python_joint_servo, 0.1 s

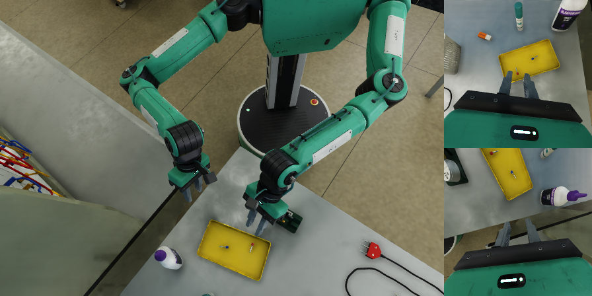R joints 71 59 -54 98 -114 97 -18, 653 -426 174, 33 -10 -94, 70 -63 32, 34. L joints 84 -16 -78 45 59 -62 -171, 756 -263 134, 49 -35 -80, -76 -62 -20, 26. Torso joints 550. Camera 891 -274 904, -45 -7 -89, 6 99 -11
right.servo_j([1.233, 1.030, -0.946, 1.713, -1.985, 1.685, -0.322])
right.gripper.move(0.034)
left.servo_j([1.462, -0.280, -1.357, 0.785, 1.035, -1.082, -2.993])
left.gripper.move(0.026)
torso.move(0.550)

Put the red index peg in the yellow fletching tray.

right.servo_j([1.230, 1.032, -0.946, 1.716, -1.985, 1.683, -0.321])
left.servo_j([1.516, -0.288, -1.424, 0.755, 1.145, -1.081, -3.002])
